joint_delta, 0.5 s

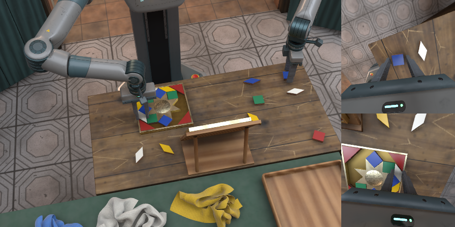R joints 85 36 -98 112 -99 81 -103, 544 -147 30, 1 0 -100, 0 -100 0, 28. L joints 87 80 -104 116 -98 75 -65, 457 492 21, 0 0 -100, 98 -21 0, 57. Torso joints 670. Base. Camera 1609 -151 1471, -59 7 -81, 18 98 -5

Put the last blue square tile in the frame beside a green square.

R505497504482510503486517 L507496506510506513503479 B500500500
